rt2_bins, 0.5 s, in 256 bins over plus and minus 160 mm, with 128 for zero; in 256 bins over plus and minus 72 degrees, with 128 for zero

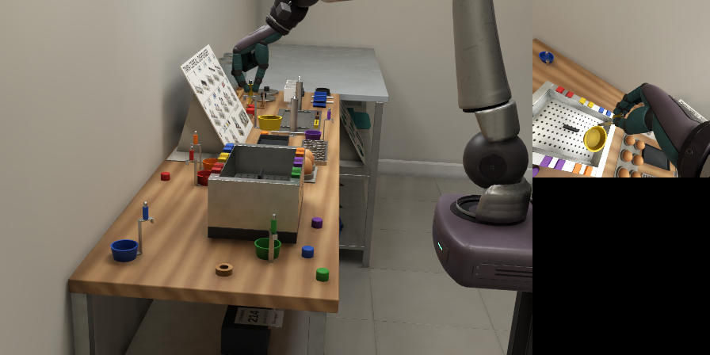R 547 -225 287, -3 0 -100, 100 -9 -3, 2, tips 15 38 125, 23 54 125, 7 56 126, -10 43 56, -22 42 51. Base. Camera 376 1267 593, 8 -94 -33, -99 -10 3

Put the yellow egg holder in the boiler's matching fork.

0 150 158 95 127 129 133 255 128 128 128 128 128 128 128 128 128 128 128 128 128 128 128 128 128 128
